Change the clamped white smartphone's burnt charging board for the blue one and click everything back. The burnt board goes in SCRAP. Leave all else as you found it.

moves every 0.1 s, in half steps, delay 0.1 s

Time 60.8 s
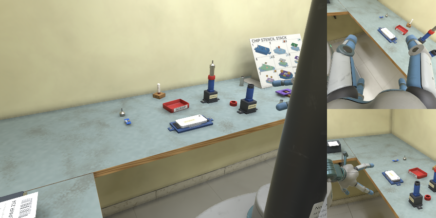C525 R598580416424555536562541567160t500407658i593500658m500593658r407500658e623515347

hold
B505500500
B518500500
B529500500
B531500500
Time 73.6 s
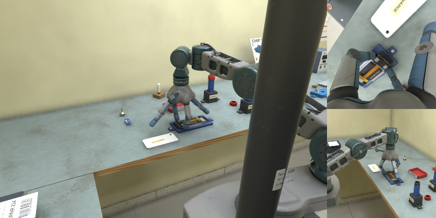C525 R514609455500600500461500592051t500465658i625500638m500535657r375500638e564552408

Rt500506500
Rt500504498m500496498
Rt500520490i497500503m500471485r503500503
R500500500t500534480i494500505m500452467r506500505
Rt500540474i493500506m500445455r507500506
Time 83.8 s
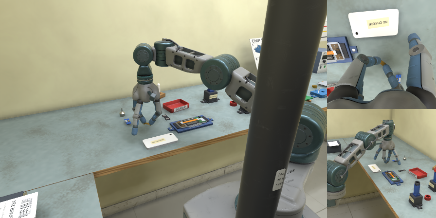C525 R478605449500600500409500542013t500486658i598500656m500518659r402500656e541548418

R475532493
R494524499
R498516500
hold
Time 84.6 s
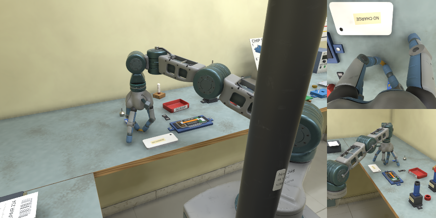C525 R473611448500600500407500537013t500485658i598500656m500518659r402500656e536555419

Rt500486499i519500488m500509498r482500489
Rt500483501m500513499r486500490
Rt500483502i513500490m500517501r487500490
Rt500493502m500510502
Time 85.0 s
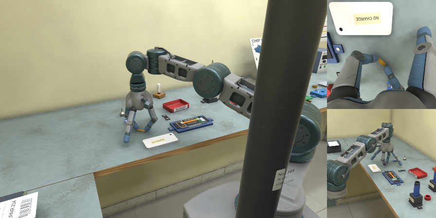C525 R473611448500600500407500537034t500472657i616500645m500525656r384500645e536555419

Rt500495501m500507501
Rt500486500m500516500
Rt500485500r499500499
Rm500512500
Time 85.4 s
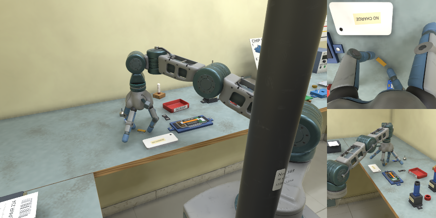C525 R473611448500600500407500537060t500460658i624500639m500539657r376500638e536555419

hold
hold
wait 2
R502496500
R504484501
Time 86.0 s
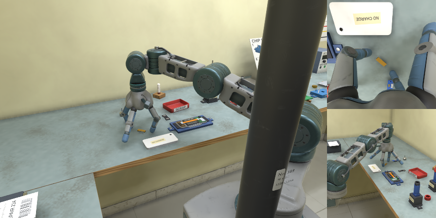C525 R473611448500600500407500537075t500453658i624500638m500547657r376500638e536555419

R512472502500498500500
R533470506500488500500
R556474511500478500500
R570482515500470500500
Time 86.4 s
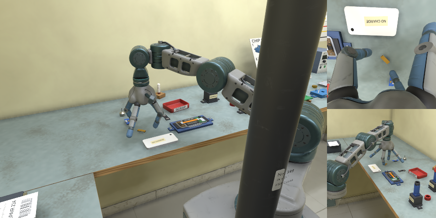C525 R478606449500600500405500532075t500453658i624500638m500547657r376500638e538550419

R575490517500464498500
R575496517500462498500
R574498515500462500500
R574500515498462500500
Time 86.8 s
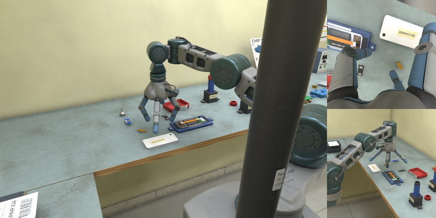C525 R494604453500600501400500506075t500453658i624500638m500547657r376500638e549548419

R572500515498462498500
R573502517500462498500
R575504517500464498500
R572506515498468498500e544500497
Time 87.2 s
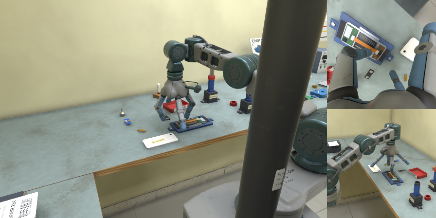C525 R510604456500600501403500477075t500453658i624500638m500547657r376500638e559548419

R568510516498472500500e545508490
R552514510500482500500e533514490
R533518506e521516487
R513522504e509518489
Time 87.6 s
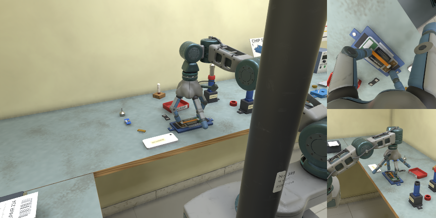C525 R523606459499600500408500460075t500453658i624500638m500547657r376500638e568550417

R504512501
R500510500
hold
hold
R500512500t500505500m500496500
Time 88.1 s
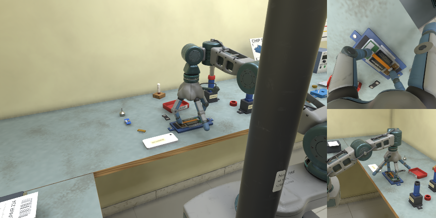C525 R524608459499600501408500460075t500453658i624500638m500547657r376500638e569552416

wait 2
R500514500t500505500
Rt500506500
Rt500501499m500499500
Rt500511497i499500501m500485497r501500501
Rt500524492i496500503m500465488r504500504
Rt500535485i493500506m500449475r507500506
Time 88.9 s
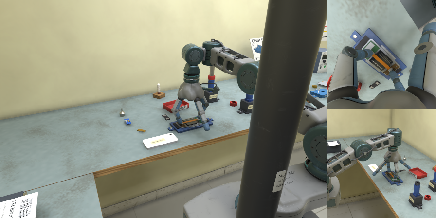C525 R524608459499600501408500460066t500458656i623500639m500544656r376500638e569552416

Rt500534484m500451472r507500506
Ri493500505r507500506
Ri493500505r507500505
Ri493500505r507500505
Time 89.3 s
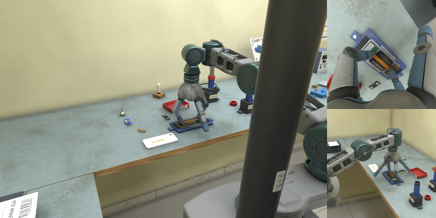C525 R524608459500600501408500460062t500460656i616500645m500541656r384500645e569552416

Ri493500505r506500504
Ri493500505r507500505
Ri493500504r507500504
Ri493500504r505500503
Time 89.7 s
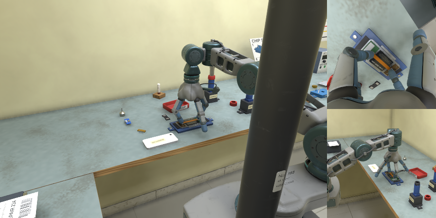C525 R524608459500600501408500460062t500460656i608500651m500541656r392500651e569552416

Rr501500500
Ri495500503r503500501
hold
Ri497500501r505500503
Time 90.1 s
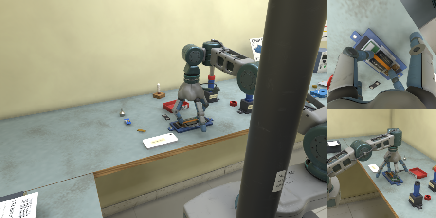C525 R524608459500600501408500460062t500460656i601500654m500541656r396500653e569552416

Ri499500500r506500503
hold
R500508500i498500501r502500501
R500502500
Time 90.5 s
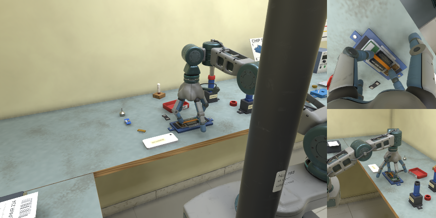C525 R524608459500600501408500460062t500460656i599500655m500541656r402500656e569552416

R498494498
R488482499
R474472501500506500500
R454480504500516500500
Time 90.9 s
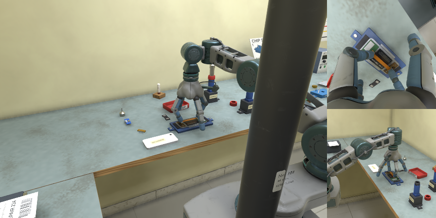C525 R522605459500600500408500461062t500460656i597500656m500542656r401500656e569550416

R440488505500526500500
R434494506500532500500
R434496506500534500500
R434498506502536500500
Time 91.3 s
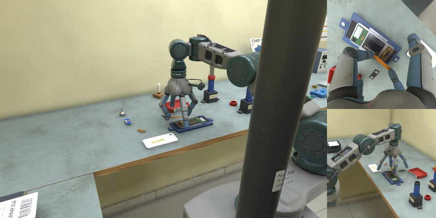C525 R510603460500600499402500480062t500460656i597500656m500542656r401500656e562547419

R434500506502538500500
R434502506502538500500
R435502508500536502500
R434506506500536502500
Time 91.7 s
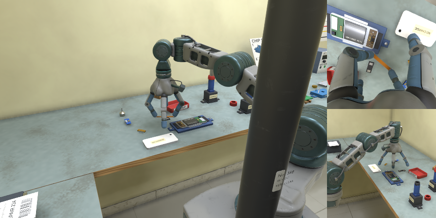C525 R496603462501600500400501508062t500460656i597500656m500542656r401500656e552547421

R436510506502536500500
R440518505502532500500
R448524504502526502500
R466530504502516502500
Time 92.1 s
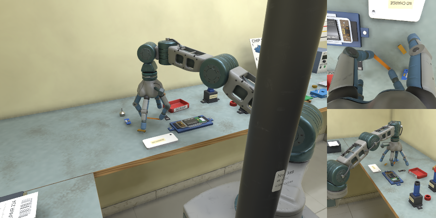C525 R483606463501600500405501532062t500460656i597500656m500542656r401500656e542549424

R484530502
R494524501
R498514500
R500506500
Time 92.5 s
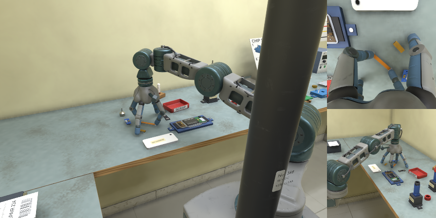C525 R479612463500600500407500537062t500460656i597500656m500542656r401500656e538556425

hold
R500502500
hold
Rt500533485m500451472r501500500
Rt500524491i507500496m500462483r494500497
R500500500t500504499i515500491m500487497r485500491
Rt500490501i524500484m500507501r481500488
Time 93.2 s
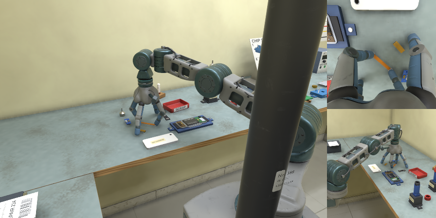C525 R479612463500600501407500537062t500460656i598500656m500542656r401500655e538557425

Rt500488502i520500486m500511502r483500489
Rt500486502i514500489m500514502r486500489
Rt500490501m500508501
R500498500t500504501m500493500
